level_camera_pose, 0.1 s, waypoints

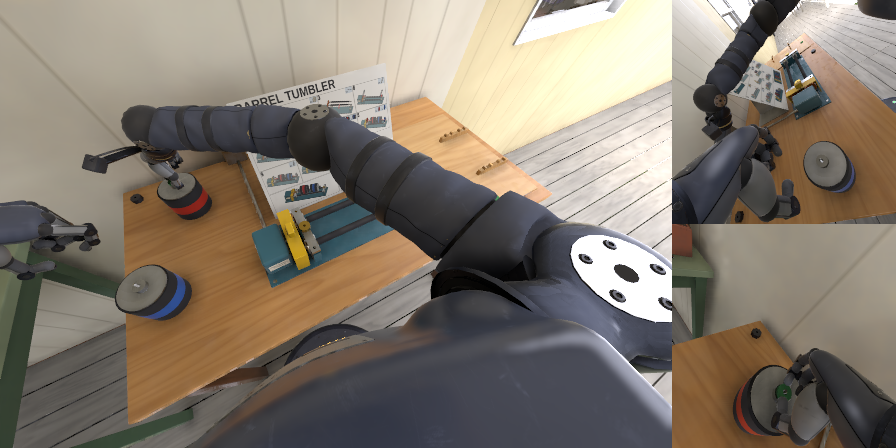R -423 445 398, -2 100 -4, -77 2 64, 9, tips 17 30 106, 18 63 108, 6 45 63, -10 43 56, -22 42 51. L -434 347 146, 0 100 0, -76 0 -65, 21, tips 17 -22 106, 17 -73 107, 6 -43 74, -10 -40 66, -22 -39 59. Base. Camera 1387, 0 85 52, 100 0 0
R394611350498600496423502564009t500500500i500500500m500500500r500500500l500500500 L392587286500600500424500435021t500500500i500500500m500500500r500500500l500500500 B500500500

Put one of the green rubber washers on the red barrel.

R394612350498600496423501564000t500503498i501494497l501499500 L392587287500600500424500435022t500501500i500499500
